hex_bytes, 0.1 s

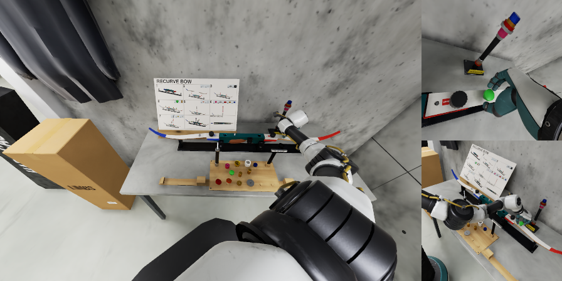R 466 619 629, 1 100 1, 59 -2 81, 36, tips 15 22 124, 24 72 126, 6 73 125, -10 41 60, -22 40 54. Base. Head -34 47. Camera 756, 0 73 68, 100 0 0

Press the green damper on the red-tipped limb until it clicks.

8008027DF8008008009F28008008008008008008008008008008008008027FA815800800800800800
